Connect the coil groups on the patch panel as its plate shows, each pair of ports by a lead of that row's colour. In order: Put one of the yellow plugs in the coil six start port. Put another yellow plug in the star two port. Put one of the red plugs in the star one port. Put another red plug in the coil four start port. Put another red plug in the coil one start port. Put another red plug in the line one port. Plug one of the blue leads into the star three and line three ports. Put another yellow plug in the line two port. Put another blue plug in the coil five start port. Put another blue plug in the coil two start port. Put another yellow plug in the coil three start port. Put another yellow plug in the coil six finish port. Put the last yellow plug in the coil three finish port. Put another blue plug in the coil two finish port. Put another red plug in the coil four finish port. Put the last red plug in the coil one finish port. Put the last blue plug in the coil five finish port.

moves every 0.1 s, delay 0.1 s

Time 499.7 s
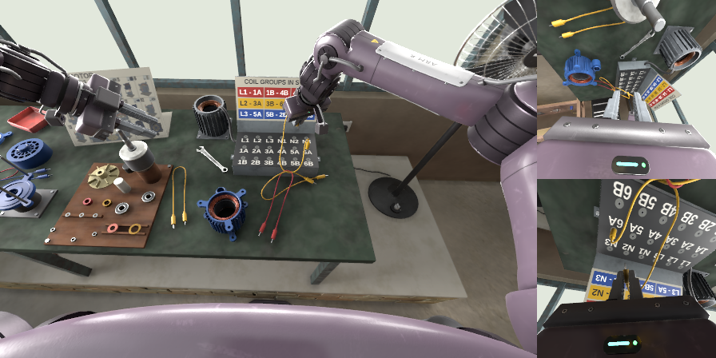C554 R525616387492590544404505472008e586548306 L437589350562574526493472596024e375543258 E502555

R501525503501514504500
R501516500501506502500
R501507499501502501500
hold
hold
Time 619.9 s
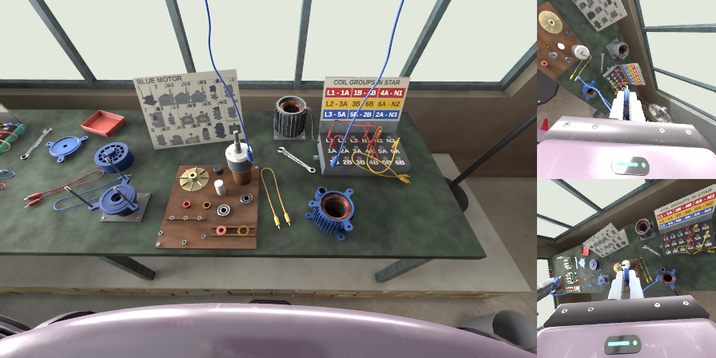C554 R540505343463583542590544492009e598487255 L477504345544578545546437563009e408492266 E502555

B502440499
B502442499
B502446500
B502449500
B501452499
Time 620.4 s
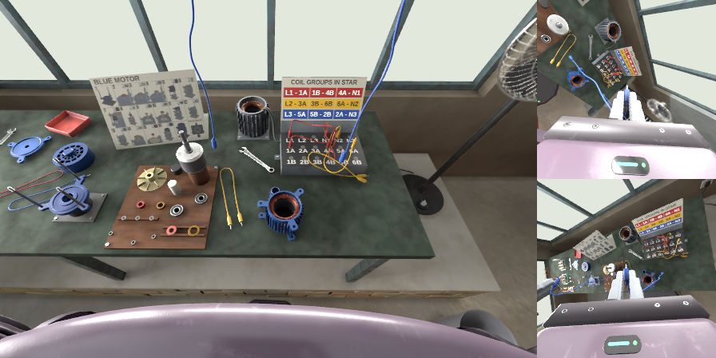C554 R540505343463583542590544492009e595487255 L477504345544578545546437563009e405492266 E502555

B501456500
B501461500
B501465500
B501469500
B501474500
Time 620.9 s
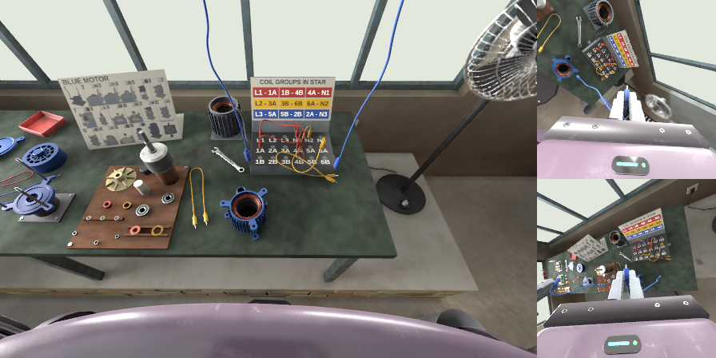C554 R540505343463583542590544492009e595487255 L477504345544578545546437563009e405492266 E502555

B501479499
B501484499
B500489500
B500494501
hold
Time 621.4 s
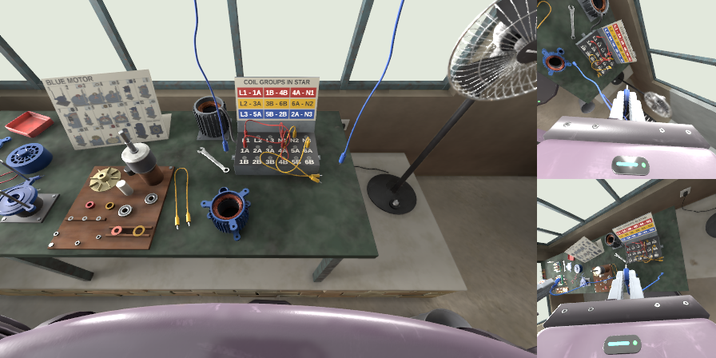C554 R540505343463583542590544492009e595487255 L477504345544578545546437563009e405492265 E502555

hold
hold
hold
hold
hold
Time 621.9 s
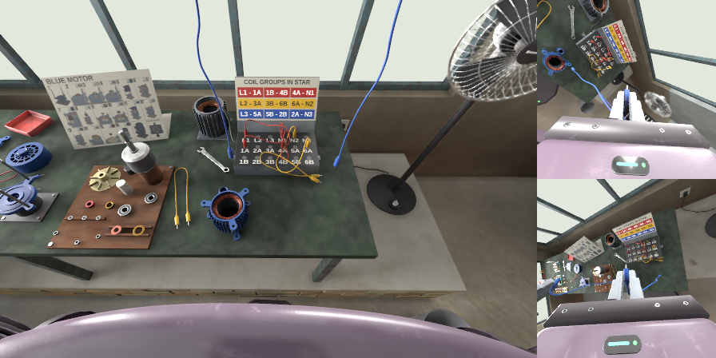C554 R540505343463583542590543492009e596487255 L477504345544577545546437563009e406492266 E502555

hold
hold
hold
hold
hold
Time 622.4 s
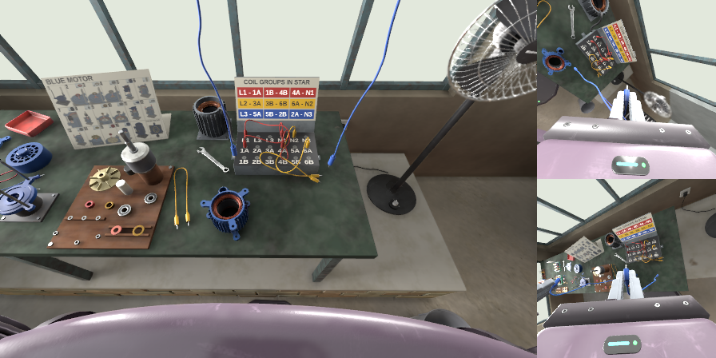C554 R540505343463583542590544492009e595487255 L477504345544578545546437563009e405492266 E502555

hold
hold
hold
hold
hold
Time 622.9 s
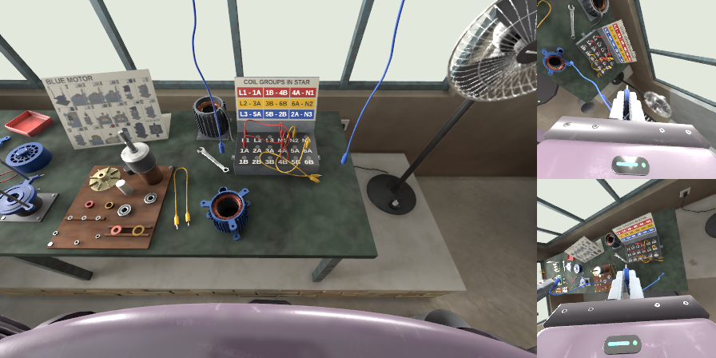C554 R540505343463583542590544492009e595487255 L477504345544578545546437563009e405492266 E502555

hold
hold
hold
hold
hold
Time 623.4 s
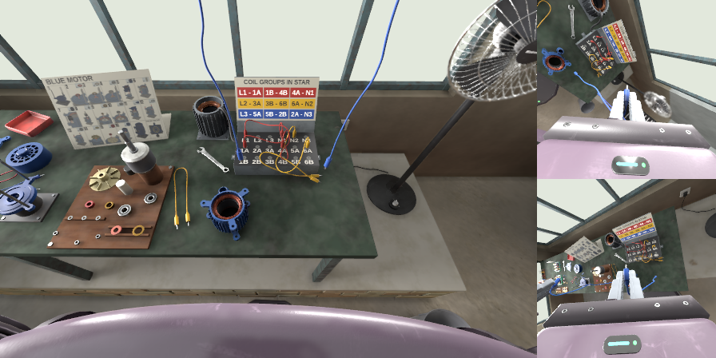C554 R540505343463583542590544492009e595487255 L477504345544578545546437563009e405492266 E502555

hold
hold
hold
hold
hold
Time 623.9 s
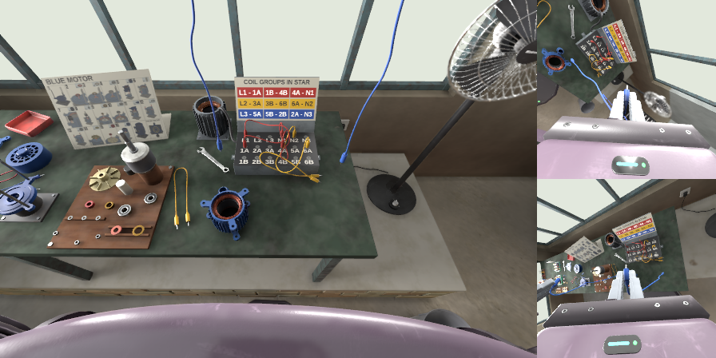C554 R540505343463583542590544492009e595487255 L477504345544578545546437563009e405492266 E502555

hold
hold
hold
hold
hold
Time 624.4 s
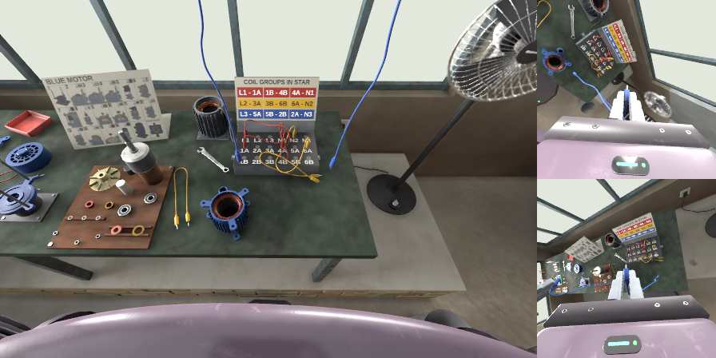C554 R540505343463583542590544492009e595487255 L477504345544578545546437563009e405492266 E502555

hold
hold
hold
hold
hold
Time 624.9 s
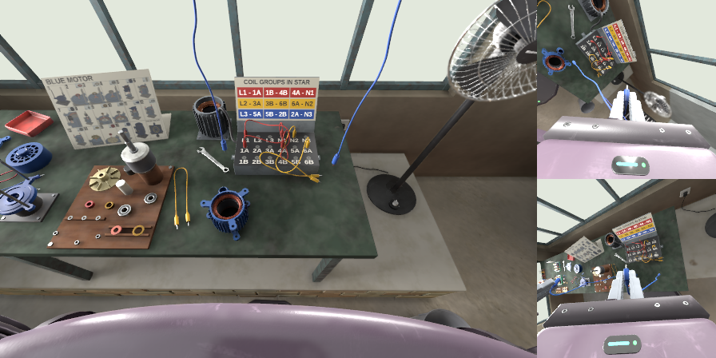C554 R540505343463583542590544492009e595487255 L477504345544578545546437563009e405492266 E502555

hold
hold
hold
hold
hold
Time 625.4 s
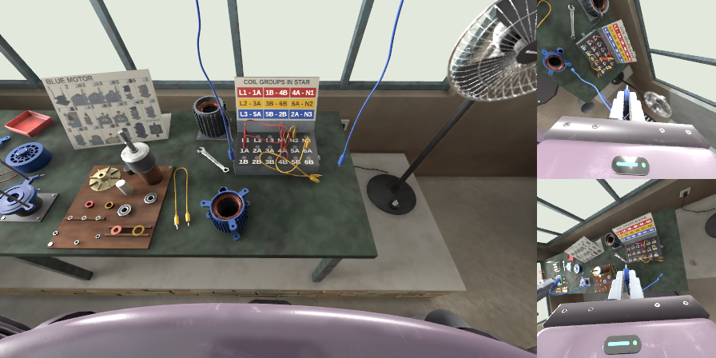C554 R540505343463583542590544492009e595487255 L477504345544578545546437563009e405492266 E502555

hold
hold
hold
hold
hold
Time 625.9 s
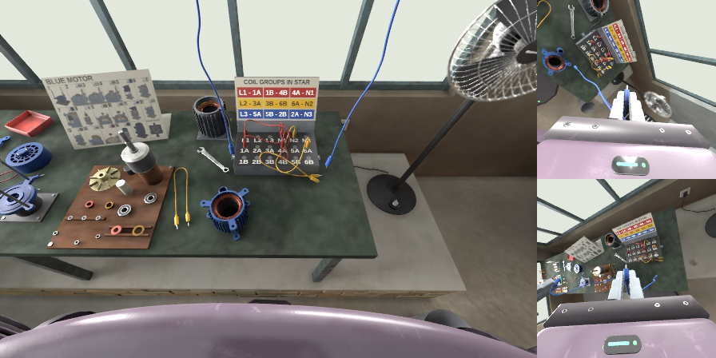C554 R540505343463583542590544492009e595487255 L477504345544578545546437563009e405492266 E502555

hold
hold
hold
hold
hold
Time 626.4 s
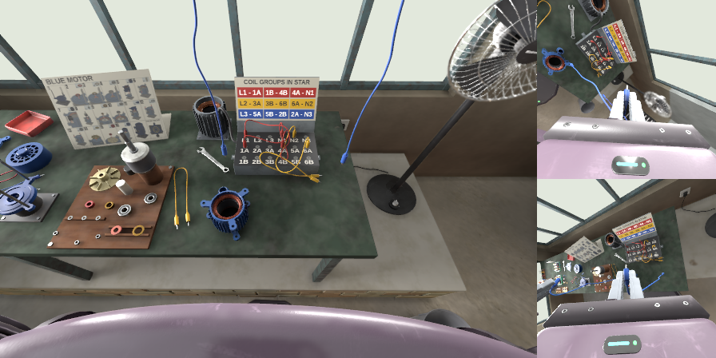C554 R540505343463583542590544492009e595487255 L477504345544578545546437563009e405492266 E502555

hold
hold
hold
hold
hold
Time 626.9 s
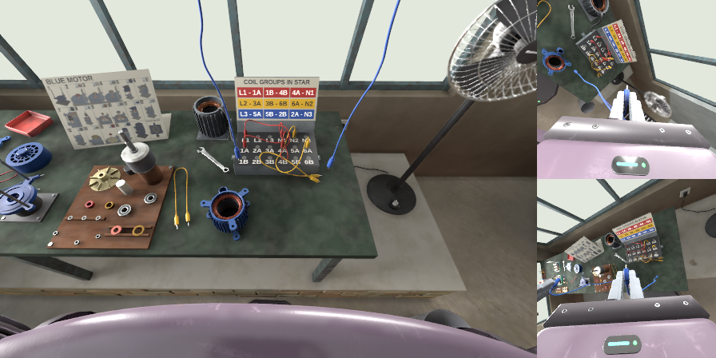C554 R540505343463583542590544492009e595487255 L477504345544578545546437563009e405492266 E502555

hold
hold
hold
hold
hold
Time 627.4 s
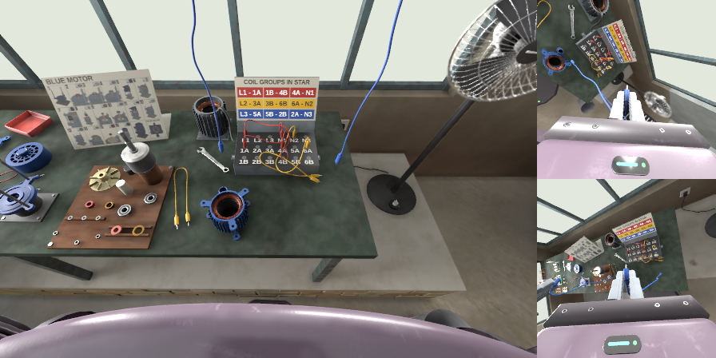C554 R540505343463583542590544492009e595487255 L477504345544578545546437563009e405492266 E502555

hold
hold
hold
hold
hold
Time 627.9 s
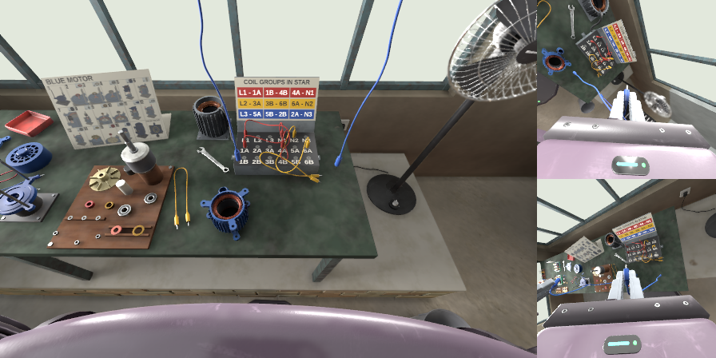C554 R540505343463583542590544492009e595487255 L477504345544578545546437563009e405492266 E502555

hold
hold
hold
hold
R501501498499501501500 L501501498499499499500
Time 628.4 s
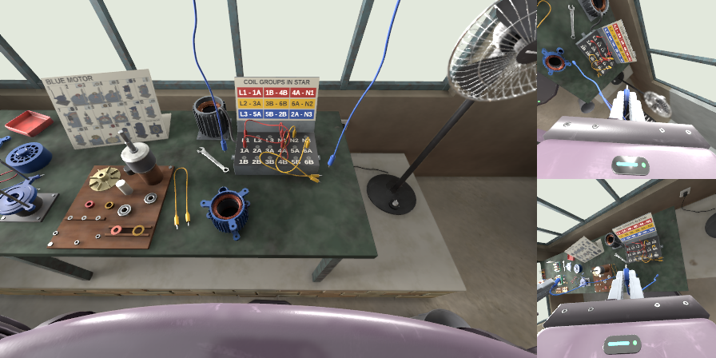C554 R540505343463583542590544492009e595487255 L477504345544578545546437563009e405492266 E502555

R502503498499503502500 L503502497498497499500
R504507498497506503500 L507505495497493498500
R506511497496509504500 L511508492496490496500
R508515497494512506500 L514511490494487495500
R510519497492515508500 L517514488492485494500
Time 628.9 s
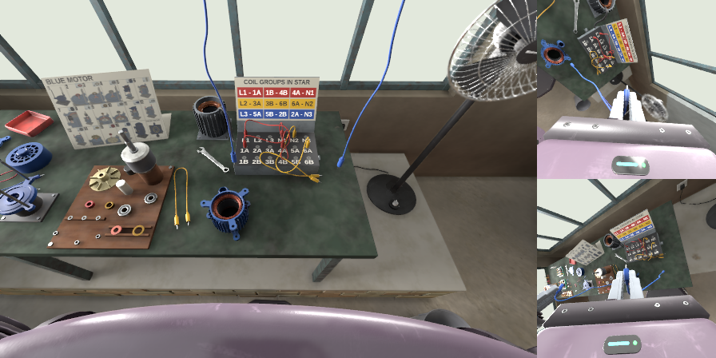C554 R541508343463583542587547482009e599489256 L480507343543578546537439570009e405493267 E502555

R512525496491518510500 L521519487491481492500
R514529496490520511500 L523522486490477491500
R515533496489521511500 L525526484489475490500
R515535496488522512500 L526530483489475490500e508498506
R513538495488522511500 L524535484490476490500e508496503
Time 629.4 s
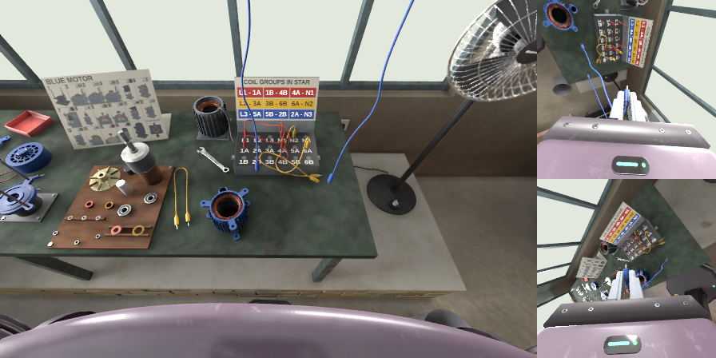C554 R548523342462584540564555446009e611500257 L491518337537580547498450587009e406494271 E502555

R512540495489520510500 L521539485491477491500e507499508
R510542496491517508500 L517543488493481492500e506505515
R508544498493514507500 L514546491495485493500e505508517
R505545499495510505500 L509548493496490495500e502510517
R502546499497506503500 L504549496497494497500e500512517
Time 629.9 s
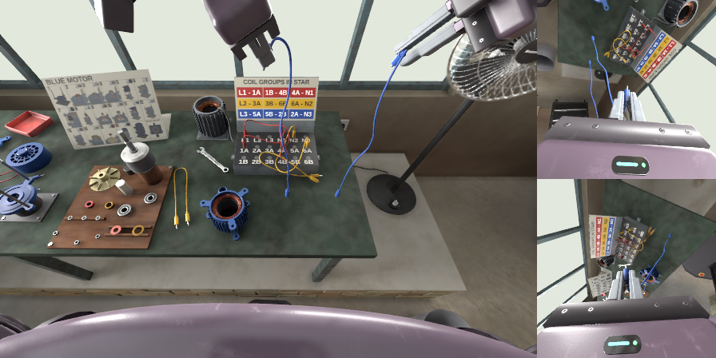C554 R554546340461584538531551419009e622515257 L502541330531582548458466584009e410495277 E502555

R498545503497505502500 L501549501499496498500e500514518
R495543508497505502500 L499549506499497498500e501515519
R492541515496507503500 L498548514498496498500e503520524
R490539521495510505500 L498545521498494497500e505523526
R489536526494512506500 L499541527498492497500
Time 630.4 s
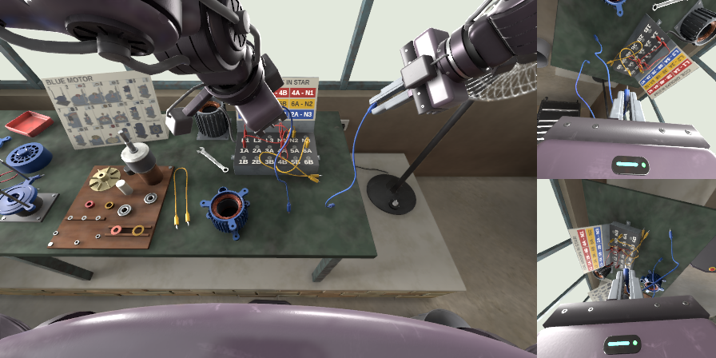C554 R553571344460584537518546413009e625524259 L504568333530583548449472581009e411503287 E502555

R488532529493514506500 L499537532498490496500
R487528530493515507500e484498530 L499532537497489495500
R486525532492516508500 L498528540497488495500
R485523534492516508500 L499525542497488495500
R485524535492516507500 L499523544497487495500e516516516
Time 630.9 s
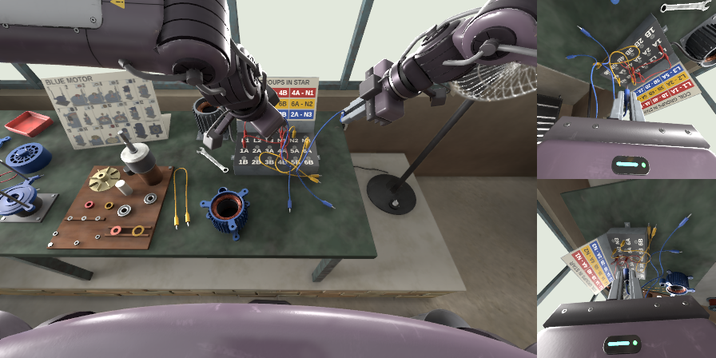C554 R547589361459584535488533406009e618524274 L504588352527583548432480571009e416514298 E502555

R486523535492517507500 L499523544497487494500e518516515
R486524534492517507500 L500523543497487494500
R486526532492516507500 L500525541498487495500
R487529530492515507500 L500528540498488495500
R489533527493514506500e474521526 L500532536498489495500
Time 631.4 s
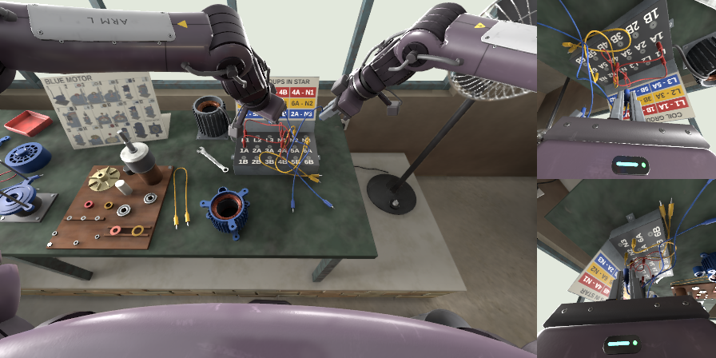C554 R540603379459584534456514411009e606530290 L504602376523584549416492553009e425524307 E502555

R490535523494512505500e475520522 L499535531498490495500
R492534515496509504500 L499536521499492496500
R496532508498506503500 L500534512500495498500e514523507
R499523502499503501500 L500524504500498499500e510514504
R500513499 L500514500
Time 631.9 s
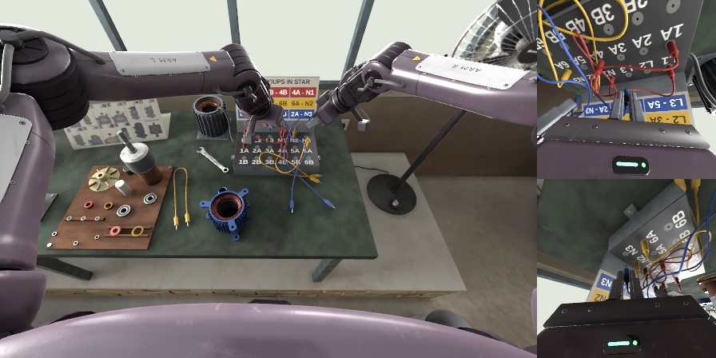C554 R535622390458584533439501421009e596541300 L504622390520584550408499539009e434537312 E502555

R499505498500500500500 L500505498
hold
L499499499
R500499499
hold
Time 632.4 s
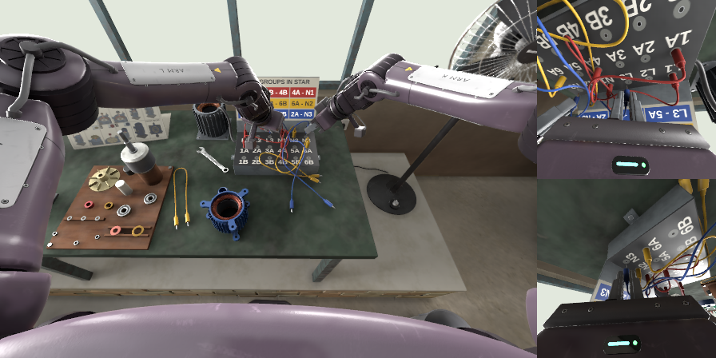C554 R535626391458584533438500421009e595543301 L504626391520584550408500538009e434539313 E502555

hold
R499499499 L499499499
R498499499
hold
hold
L499499499
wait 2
R499501499501500500500
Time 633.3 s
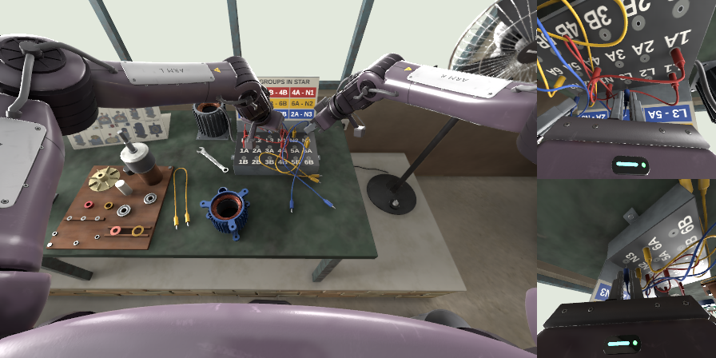C554 R535626391458584533438500421009e595543301 L504626391520584550408500538009e434539313 E502555

R499503498
R500504498
R500505499
R501506499
R500507498
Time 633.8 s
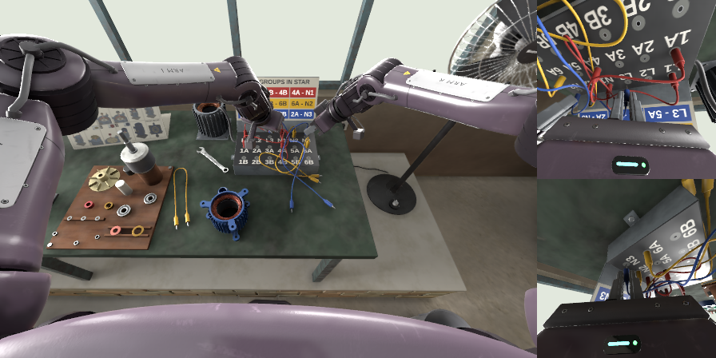C554 R535628391457584534438500421009e595545301 L504626391520584550408500538009e434539313 E502555

hold
hold
hold
hold
R500499499
R501502499499501499500
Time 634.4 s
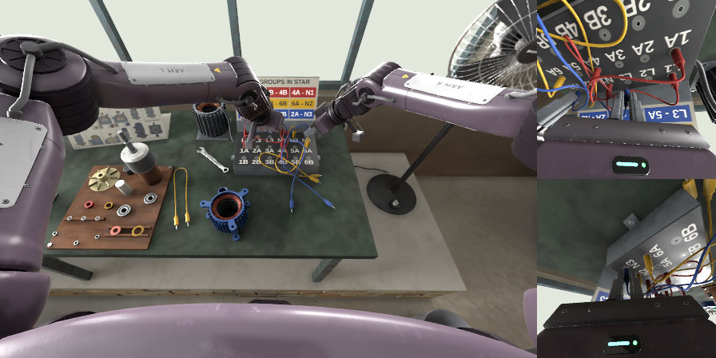C554 R535630390457584533438500421009e595546301 L504626391520584550408500538009e434540313 E502555

R502506498498501497500
R504514496497500495500
R506521494496500495500
R508522493
R508523493496500495500
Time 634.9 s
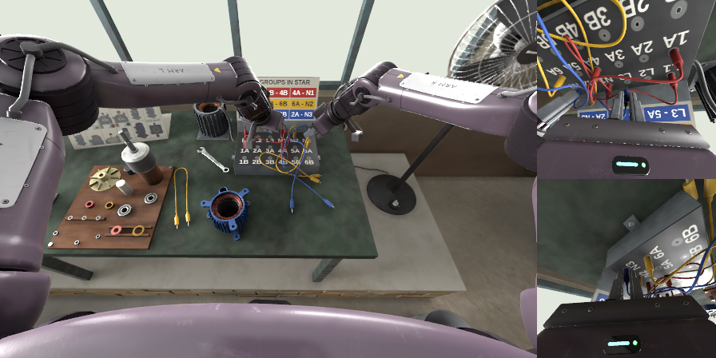C554 R535632391459585532438501421009e593546303 L504626391521584550408500538009e435540314 E502555

hold
R508523493495501495500
hold
hold
R504511496497501497500
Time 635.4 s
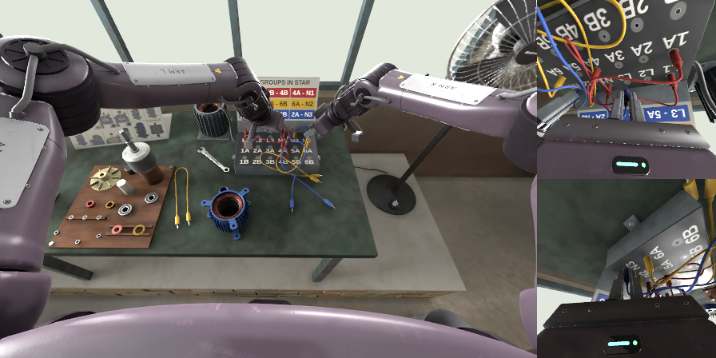C554 R536632392459585533439501421009e594547303 L504626392521584550408500538009e435540315 E502555

R500500499499501499500
R499498499
R500498499500500499500
R500498499
hold
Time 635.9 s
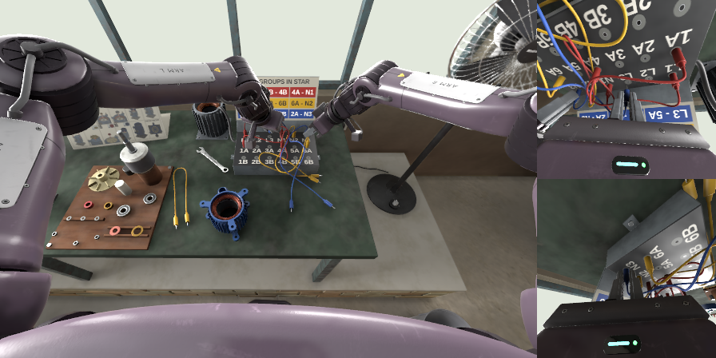C554 R535631390459585532438500421009e593546302 L504626391520584550408500538009e434539313 E502555

hold
L499502498501499499500
L498504498
L498505498
L498505499
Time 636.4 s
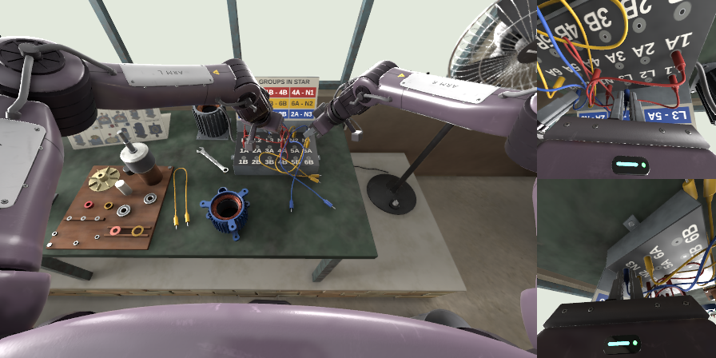C554 R535631390459585532438500421009e593546302 L504627391521584551407500537009e434540313 E502555

L498506498
L499506498
L499505498
hold
hold
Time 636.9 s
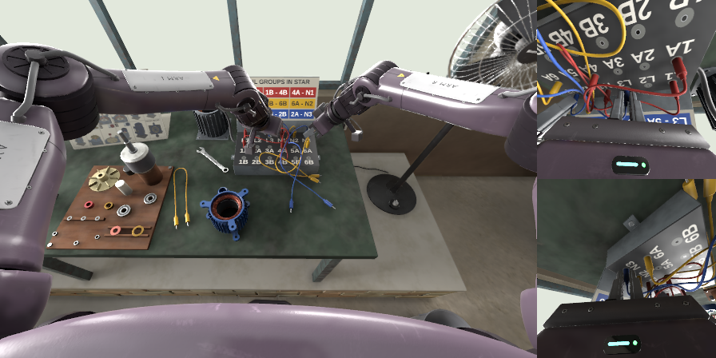C554 R535631390459586532438500421009e593546302 L503630390521583551407500537009e433542313 E502555

hold
L498507497497500501500
L498512496495500502500
L497518493495500503500
L496523490495500503500
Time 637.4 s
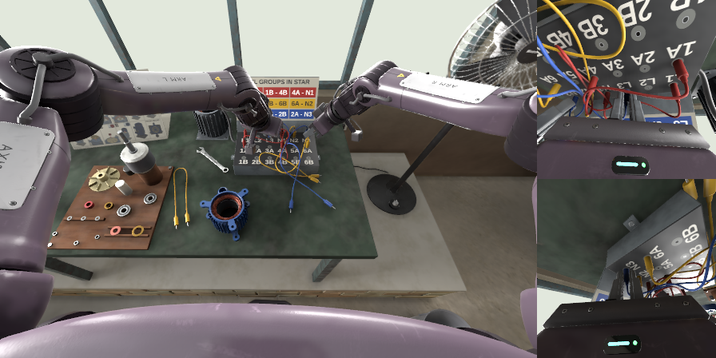C554 R535631390459586532438500421009e593546302 L503631391520585549407500537009e434543313 E502555

L495524489494500502500
hold
hold
L495527489490501504500
L495530488489501505500
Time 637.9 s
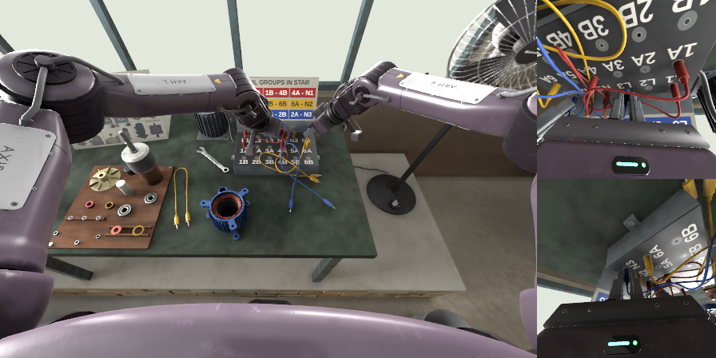C554 R535631391459585533438501421009e593546303 L503631392521584551407501537009e434544315 E502555

hold
L495530488490501504500
hold
hold
L497515493496500502500e507502501
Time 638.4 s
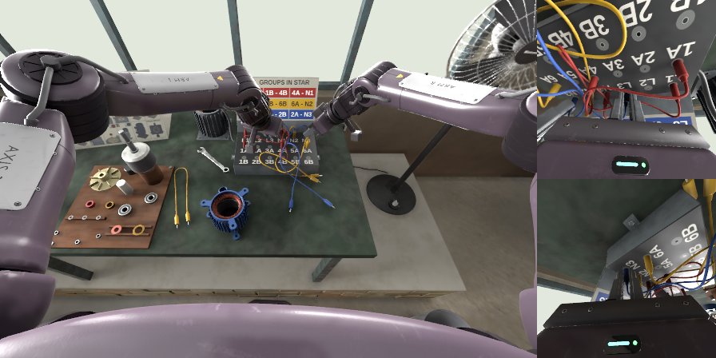C554 R535631392459585533438501421009e593547304 L503631392520585549407501537009e436544315 E502555

L498503498499500500510
L499500499499500500505
L499499499499500500500
hold
hold
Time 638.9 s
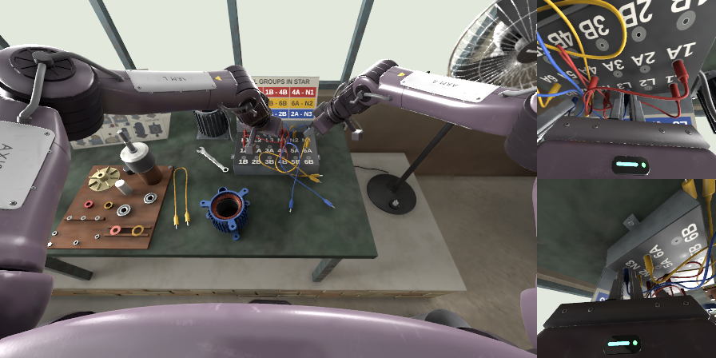C554 R535631391459585532438500421009e593546302 L503631391520585549407501537015e435542314 E502555

hold
L501498500
L502490505496500502500
L503483509492501504500
L503486506494501503500
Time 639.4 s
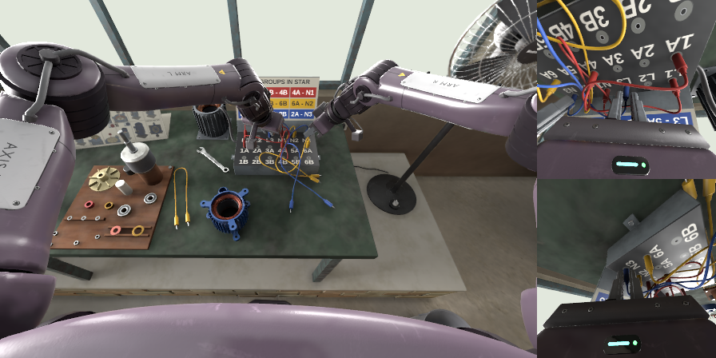C554 R535631391459586532438500421009e594546302 L504628392518587545407501537014e437542314 E502555

hold
hold
L499499499500500500486
hold
hold
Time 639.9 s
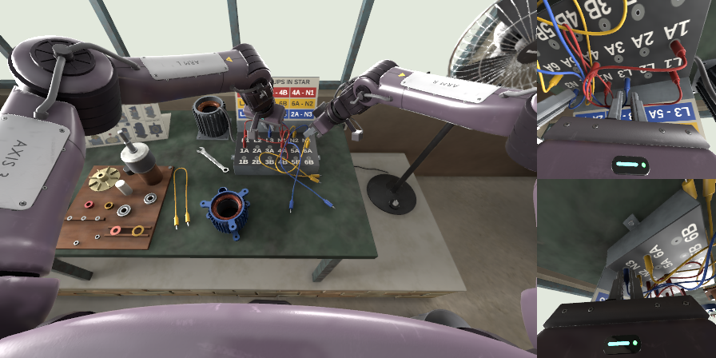C554 R535631390459585532438500421009e594546302 L504626393517589541407500538014e442540314 E502555

hold
hold
hold
L499500499
L498506497499500500500
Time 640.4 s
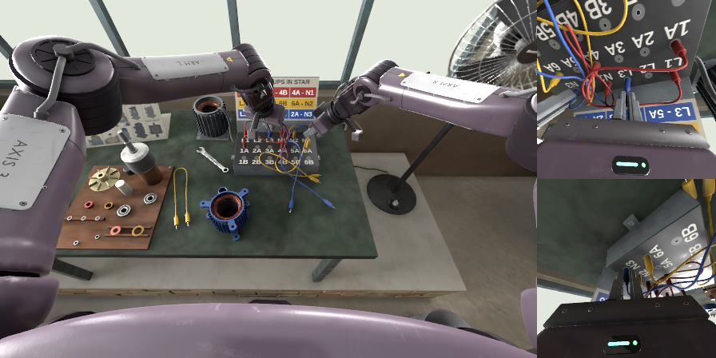C554 R535631390459585532438500421009e594546302 L504626393517589541407500538004e442540314 E502555

L497513495498500501500
L496522491496500502500
L495530488494500503500
L495532488
hold
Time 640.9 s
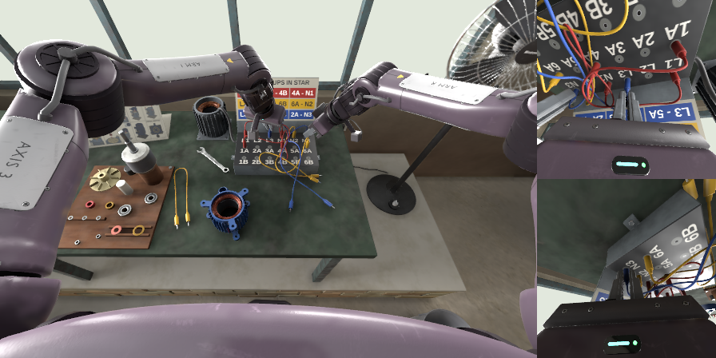C554 R535631392459585533438501422009e593547303 L504627395517589542407500537003e442542315 E502555

hold
L497516494496501501500e507504501
L499502499499501500500
L500499500500500500500
hold
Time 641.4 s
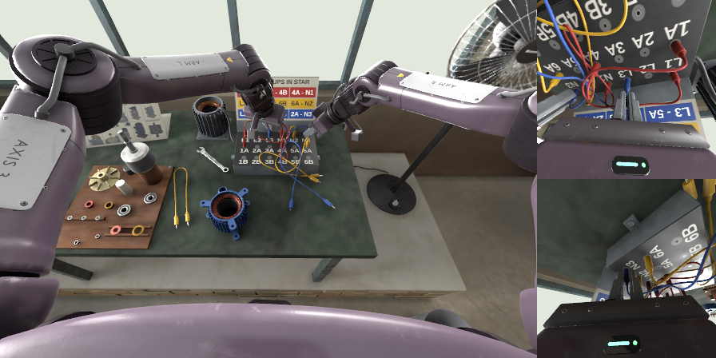C554 R535631391459585532438500421009e593546303 L504626394517589541407500538003e442540314 E502555

L499498499
hold
R500501498
R505514495498500497500
R509527492496500495500e488506507
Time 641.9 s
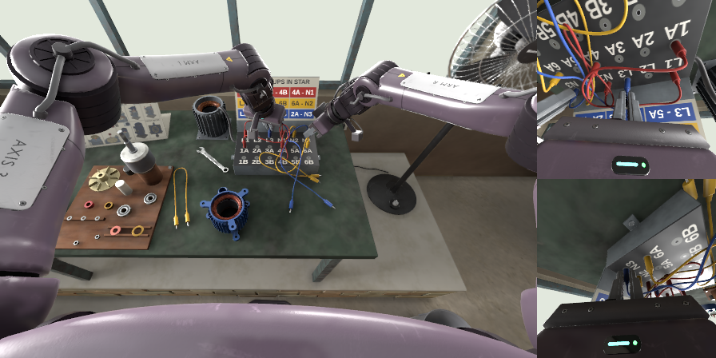C554 R535631390459585532438500421009e594546302 L504626393517589541407501537004e442540314 E502555

R510529491495501494500e487507507
hold
hold
hold
R504514495497501497500
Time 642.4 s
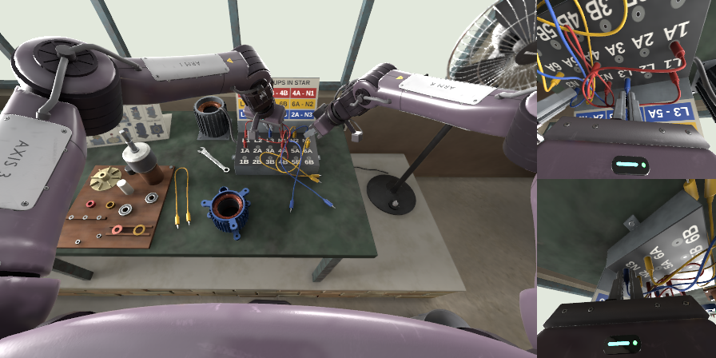C554 R536632392459585533438501421009e593546304 L505626395518589542407501537004e443541316 E502555

R500501499499501499500
R499498500499500499500
hold
hold
R500498499501500500511 L500500498500500500517
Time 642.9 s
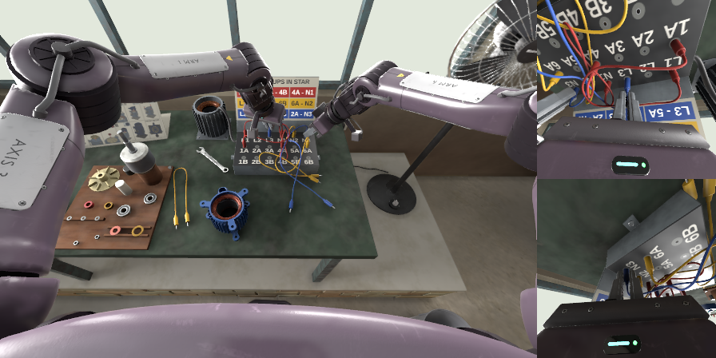C554 R535631391459585532438500421009e593546302 L504626394517589542407500537003e442540314 E502555

hold
hold
hold
hold
hold
